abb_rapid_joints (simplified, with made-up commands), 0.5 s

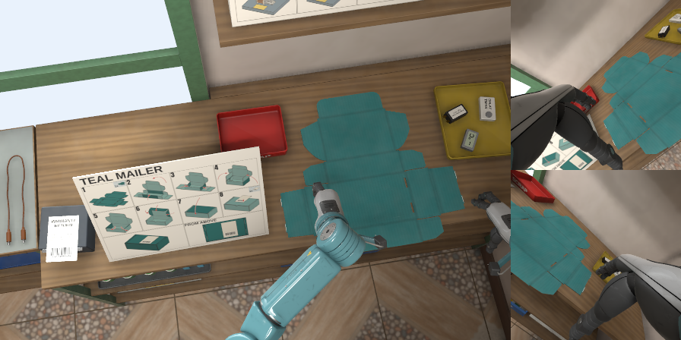R joints 36 26 -30 122 16 -98 38, 502 -178 942, 6 1 -100, 100 0 6, 96, tips 15 -12 123, 21 106 124, 4 106 125. L joints 74 40 -56 103 49 -90 50, 564 201 1019, -6 0 -100, -100 0 6, 96, tips 15 12 123, 21 -106 124, 4 -106 125. Torso joints 308. Base. Camera 322 394 2196, 30 -4 -95, -16 -99 0
T_ROB_R: MoveAbsJ [36.3,25.9,-29.7,121.6,16.3,-97.9,38.2], v10, fine, tool0;
T_ROB_R: g_MoveTo 96.0;
T_ROB_R: Set_thumb [15.0,-12.0,123.1];
T_ROB_R: Set_index [21.2,105.6,124.3];
T_ROB_R: Set_middle [4.1,106.3,125.3];
T_ROB_L: MoveAbsJ [74.4,39.9,-56.5,102.9,49.2,-90.2,50.0], v10, fine, tool0;
T_ROB_L: g_MoveTo 96.0;
T_ROB_L: Set_thumb [15.2,12.0,123.1];
T_ROB_L: Set_index [21.2,-105.7,124.2];
T_ROB_L: Set_middle [4.1,-106.2,125.3];
Set_torso [307.8];
Set_base [0.0,0.0,0.0];

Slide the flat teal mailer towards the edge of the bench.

T_ROB_R: MoveAbsJ [36.5,24.6,-27.6,125.5,14.8,-101.0,36.8], v150, fine, tool0;
T_ROB_L: MoveAbsJ [73.1,39.5,-51.1,107.2,47.5,-94.8,49.8], v150, fine, tool0;
Set_torso [256.5];
Set_base [0.0,0.1,0.0];
